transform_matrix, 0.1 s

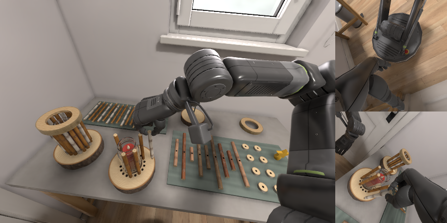R 377 -96 993, 19 -6 -98, 40 92 2, 0, tips 16 36 124, 16 58 125, 7 45 63, -10 42 56, -22 42 51. L 220 262 640, 16 45 -88, 38 79 48, 96, tips 15 12 123, 21 -106 124, 4 -106 125, -13 -107 122, -28 -104 102. Base. Head -24 32. Camera 157 -36 1271, 68 -35 -65, -40 -91 7
right matrix: -0.895 0.401 0.193 0.377 0.398 0.916 -0.059 -0.096 -0.201 0.024 -0.979 0.993; gripper: 0.000; thumb: 0.016 0.036 0.124; index: 0.016 0.058 0.125; middle: 0.007 0.045 0.063; ring: -0.010 0.042 0.056; little: -0.022 0.042 0.051
left matrix: -0.913 0.376 0.162 0.220 0.407 0.793 0.454 0.262 0.043 0.480 -0.876 0.640; gripper: 0.096; thumb: 0.015 0.012 0.123; index: 0.021 -0.106 0.124; middle: 0.004 -0.106 0.125; ring: -0.013 -0.107 0.122; little: -0.028 -0.104 0.102
base: 0.000 0.000 0.000
head: -0.423 0.558

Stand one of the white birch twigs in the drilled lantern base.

right matrix: -0.899 0.397 0.186 0.374 0.394 0.918 -0.054 -0.096 -0.192 0.025 -0.981 0.993; thumb: 0.017 0.046 0.121; index: 0.018 0.048 0.122; ring: -0.011 0.042 0.056; little: -0.021 0.042 0.051
left matrix: -0.912 0.376 0.161 0.220 0.407 0.793 0.454 0.262 0.044 0.480 -0.876 0.639
